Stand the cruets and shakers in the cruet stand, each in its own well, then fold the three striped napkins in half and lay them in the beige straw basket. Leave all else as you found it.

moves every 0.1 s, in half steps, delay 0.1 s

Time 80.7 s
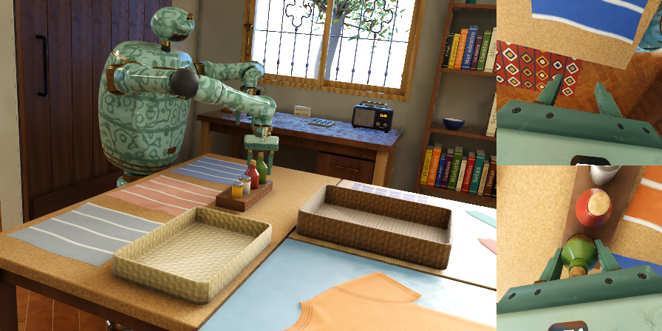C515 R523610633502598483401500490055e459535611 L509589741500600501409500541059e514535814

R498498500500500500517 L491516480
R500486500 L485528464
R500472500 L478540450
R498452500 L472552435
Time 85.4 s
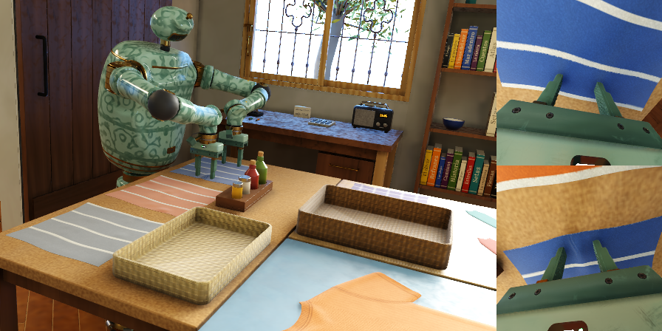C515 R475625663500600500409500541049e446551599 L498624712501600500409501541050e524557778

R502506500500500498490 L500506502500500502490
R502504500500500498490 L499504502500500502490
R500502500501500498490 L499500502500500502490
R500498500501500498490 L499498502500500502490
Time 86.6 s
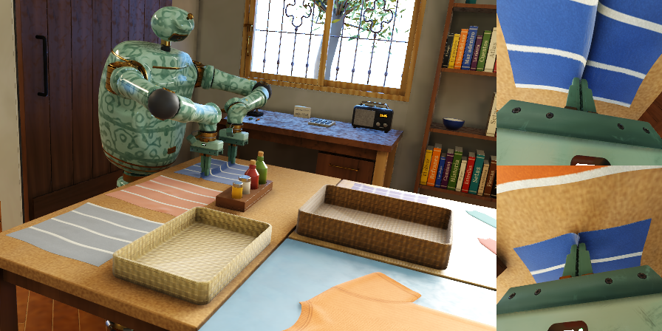C515 R475623663500600500409500541002e446550599 L498622712500600500409500541002e524555779

hold
hold
R498494500 L500496500
R498486499 L500488502
R498470499 L499470502
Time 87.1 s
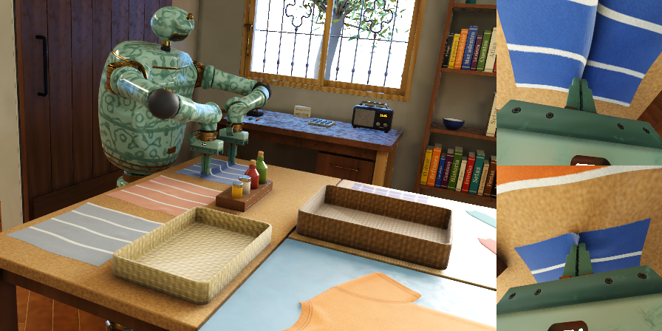C515 R475622663500600500409500541002e446550599 L498622712500600500409500541002e524555779

R498454500 L498454500
R498436500 L500436500
R500420498 L502422501
R507410496498500499500 L508410500500500498500
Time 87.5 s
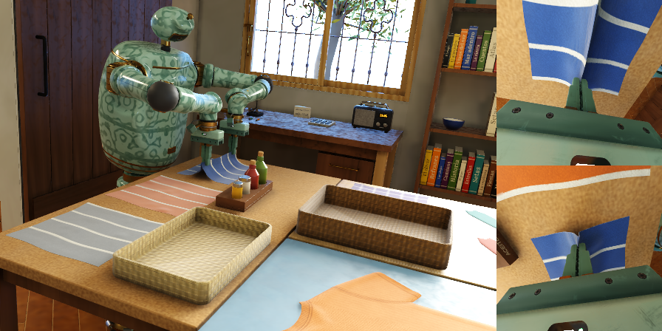C515 R476611662501600500409500541002e445545598 L498611712500600500409500541002e525548779

R514406497497500495500 L514406499499500494500e499436506
R526406496494500493500 L524406496498500490500
R533410492493500489500 L532410494495500489500
R535422492493500489500 L535420494495500489500
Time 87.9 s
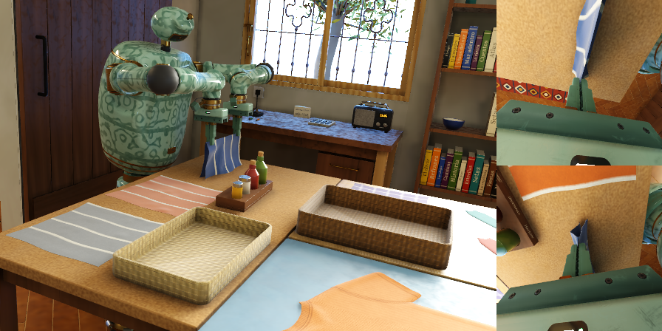C515 R480591662505600498409505541002e445533598 L502591711505600498409506541002e525534780

R533434492495500489500 L534434494495500489500
R525452494496500491500 L525454494498500490500
R518470496 L516470496499500494500
R508486498497498497500 L508484498
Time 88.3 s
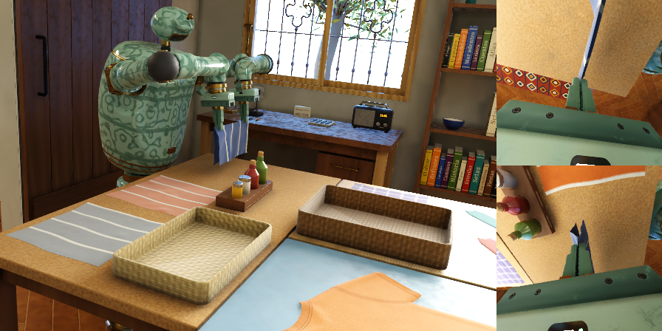C515 R486579660512599495410513541002e444523600 L508579710512599495410513541002e523525782

hold
R498500500500500500500
R498500500
hold
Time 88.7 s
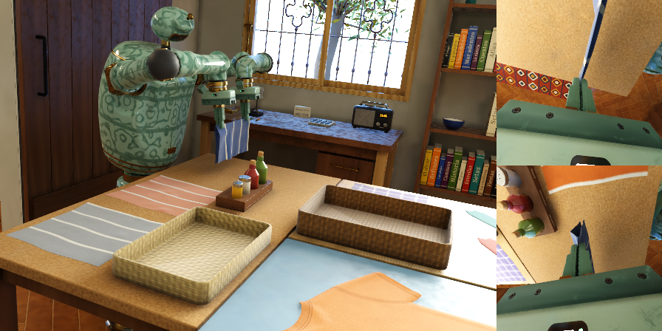C515 R487578660513599494410514541002e444522600 L509578710512599495410513541002e523524783

hold
B500497500
B500492500
B500486500
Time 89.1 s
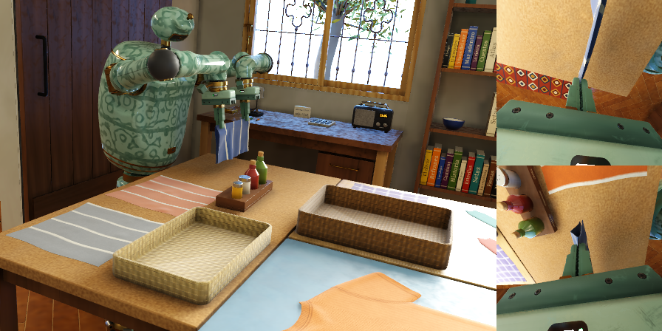C515 R487578660513599494410514541002e444522600 L509578709512599494410513541002e523524782

B500480500
B500475500
B500469499
B500464499
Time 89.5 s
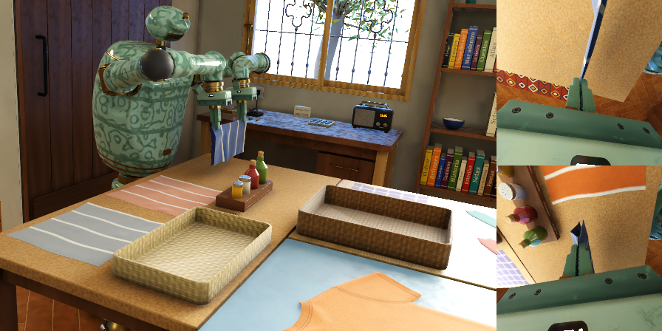C515 R483578651513599494410514541002e441522593 L505578701512599495410513541002e520524775

B500459499
B500455500
B500450500
B500446499
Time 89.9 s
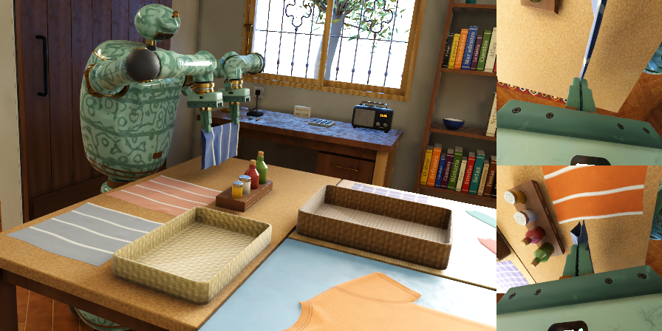C515 R476578635513599494410514541002e434522577 L498578685512599495410513541002e513524760

B500442499
B500440499
B500437499
B500435499
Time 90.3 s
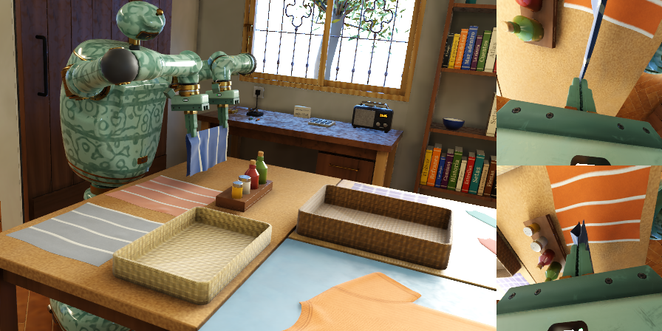C515 R466578612513599494410514541002e424522556 L488578662512599495410513541002e504524738

B500433499
B500432499
B500431499
B500430499
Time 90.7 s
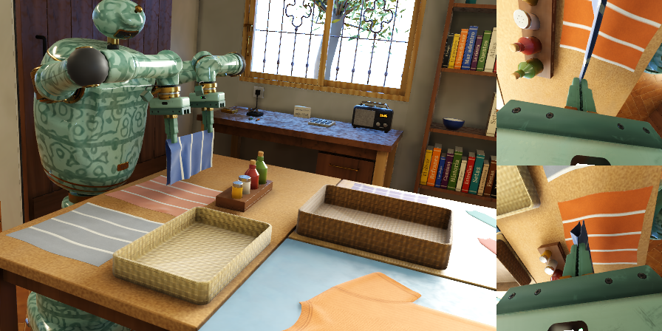C515 R454578586513599494410514541002e413522530 L476578636512599495410513542002e493524712

B500431499
B500432499
B500433499
B500435499
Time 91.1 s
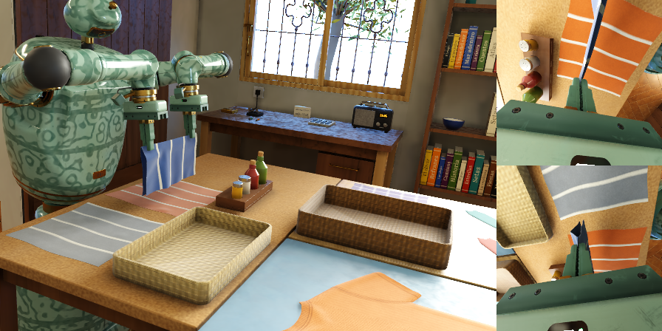C515 R442578559513599494410514542002e400522503 L465578609512599495410513542002e481524685

B500437499
B500440499
B500443499
B500447499
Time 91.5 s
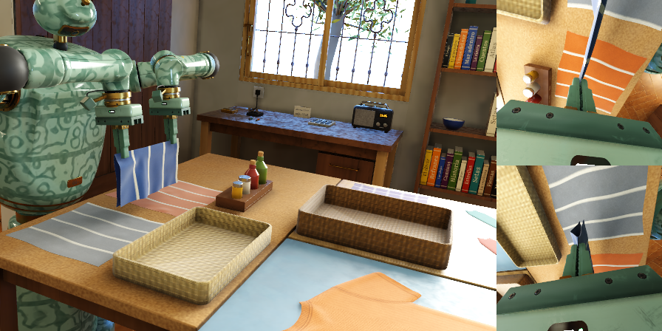C515 R431578535513599494410514542002e389522479 L454578585512599495410513542002e470524660

B500451500
B500456500
B500460499
B500465499
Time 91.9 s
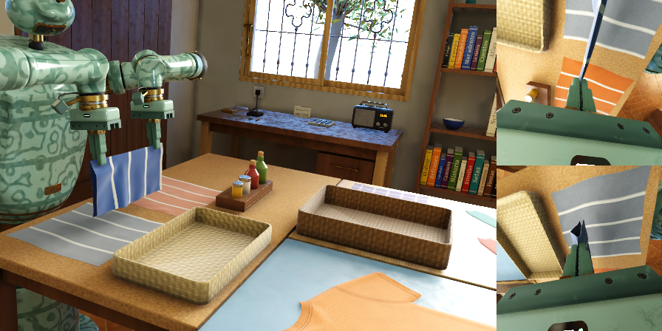C515 R423578517513599494410514542002e380522460 L446578566512599495410513542002e462524641

B500470500
B500476500
B500482500
B500487500
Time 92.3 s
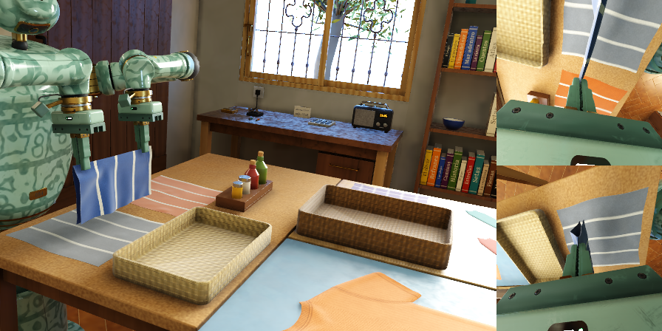C515 R418578506513599494410514542002e375522448 L441578555512599495410513542002e456524629

B500493500
hold
hold
hold
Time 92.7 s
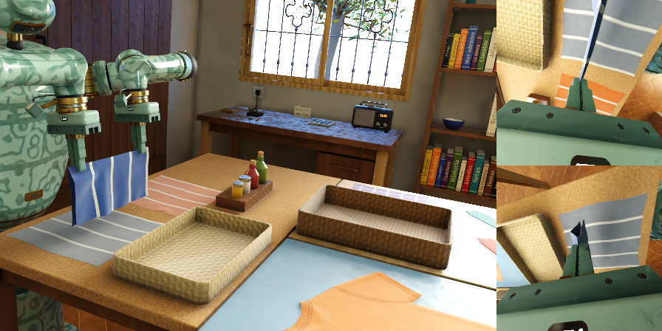C515 R417578504513599494410514542002e373522445 L440578553512599494410513542002e455524626

hold
hold
R511498495 L511498495500500498500
R526498490500500498500 L526498490
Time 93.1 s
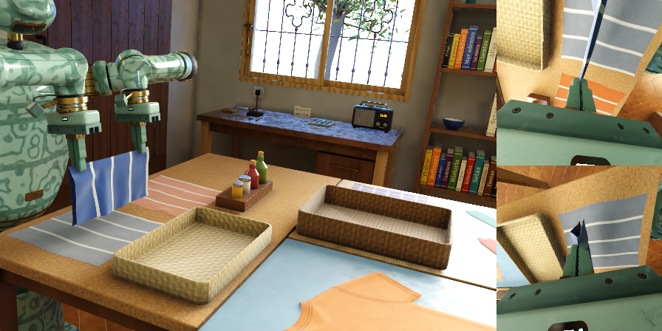C515 R417578504513599494410514542002e373522445 L440578553512599494410514542002e455524626

R547500481497500495500 L547500481499500494500
R565500472496500493500 L565500472496500493500
R584496463496498491500 L584498463496500491500
R597496458495498489500 L597498458493498489500
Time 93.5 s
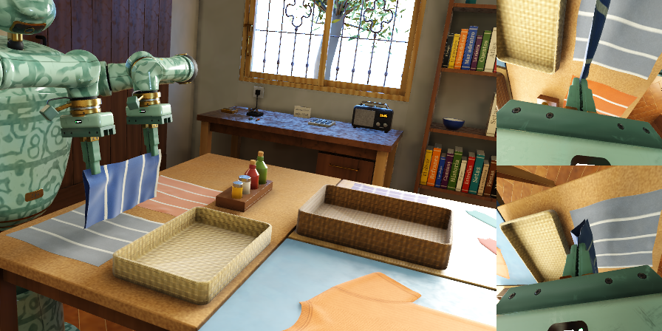C515 R428578499515599493411517542002e375522446 L451578548515599493411517542002e456526624

R605498456495500487500 L602498455493498487500
R607498456495500487500 L604498454493500487500
R607496456495500487500 L604496452495500487500
R606496454495498487500 L604498454495498487500
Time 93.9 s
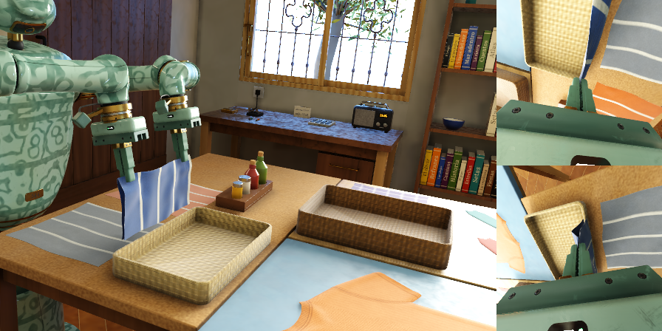C515 R450578490523597489412525541002e380523450 L472578539522597490412525541002e457530618

R606496454495498487500 L604496454493498487500
R605496456495498487500 L604496454492500485500
R605498456495500487500 L604498454492500485500
R603502457495500487500 L600502455493500487500
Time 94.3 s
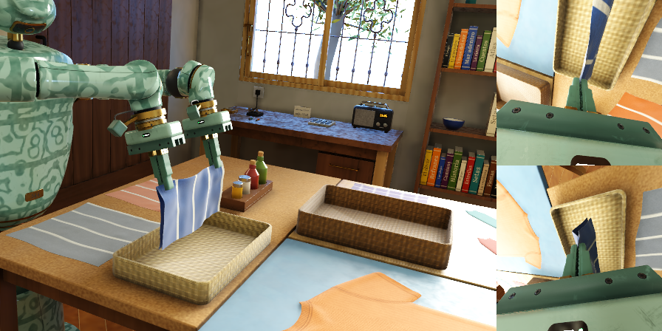C515 R471578480530594486414533539002e388525457 L494578530530594487414533539002e457535608

R593512461494500485500 L593512457493498487500
R583526468494500485500 L581526462492498485500
R562542475495500487500 L561544473494500485500
R539556484496500491500 L539556482495500489500
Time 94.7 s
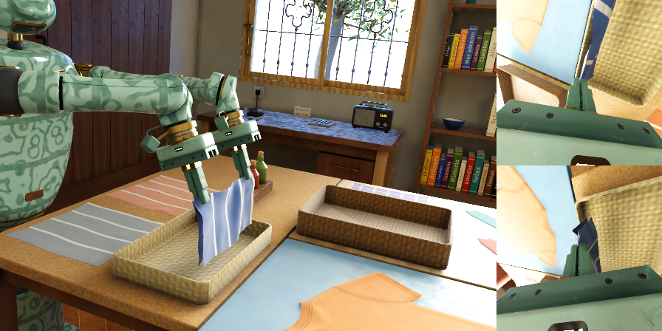C515 R490582472537591483417541538002e397531468 L512582522537591484417541537002e454539594

R512564497496498493500 L511562495496500493500
R487566507 L487564505
R463562517500500500500 L463562517500500500500
R448558523503500503500 L446560523501500504500
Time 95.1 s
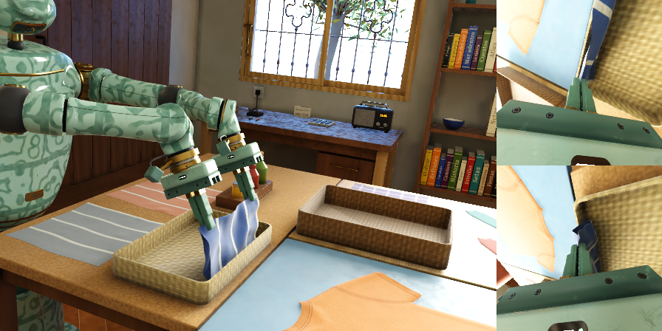C515 R491595471541589481418545536002e398539469 L513596521541589482418545537002e454547593

R439558527503500505500 L439558527501500506500e510524551
R437558528503500505500 L437558530503500505500
R437558528504500507500 L437558530504500507500
R439556527504500507500 L437556530504500507500
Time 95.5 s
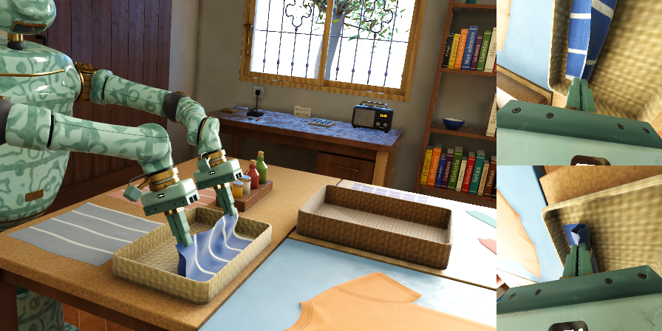C515 R479608477538591483417542537002e392543460 L501608527538591483417542538002e456552604

R444550526 L444550526503500505500
R452544522501500504500 L454544521503500505500
R466532514501500504500e489520490 L466530514
R478520510 L478520511
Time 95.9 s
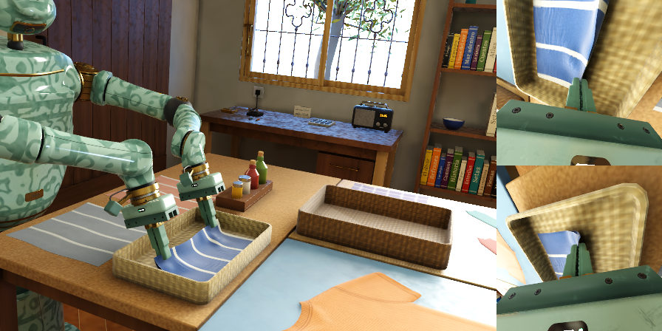C515 R468618482535592484416539537002e389547456 L490618531535593485416538538002e456557610

R489508505 L487508505
hold
hold
L500500500500500502500
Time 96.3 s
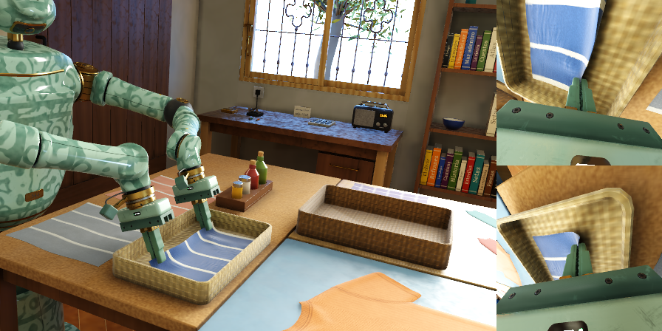C515 R466620483534593485415538538002e388549455 L488620532534593485416538538002e455559612

hold
hold
hold
R498496500500500500518 L500496500500500500518
R498486500 L500486500
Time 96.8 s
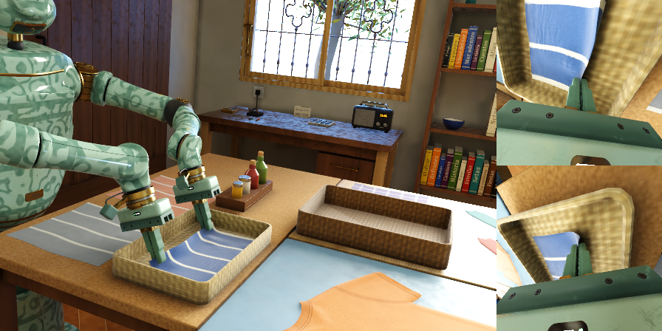C515 R466620483534593485415538538002e388549455 L488620532534593485415537538002e455559612

R498474500 L498474500
R494456501 L494456501
R487444505500500502522 L489444505500500500504
R472444511503500505500 L472444511501500504500
